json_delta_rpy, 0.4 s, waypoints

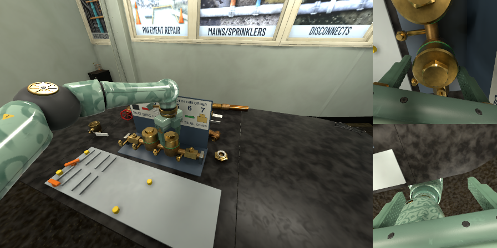R 339 -285 408, 0 -1 -100, -25 -97 0, 110. L 638 120 115, -1 1 -100, 83 -56 -1, 80. Base. Head 6 36. Camera 216 9 501, 80 8 -59, 10 -100 0

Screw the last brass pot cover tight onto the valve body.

{"right": {"position": {"x": -0.1, "y": -0.1, "z": 0.0}}, "left": {"position": {"x": 0.2, "y": -0.1, "z": 0.0}, "rotation": {"roll": 0.0, "pitch": 0.1, "yaw": -15.9}, "grip": 0.57}, "base": {"forward": 0.1, "left": -0.1, "turn_left": 0.0}}
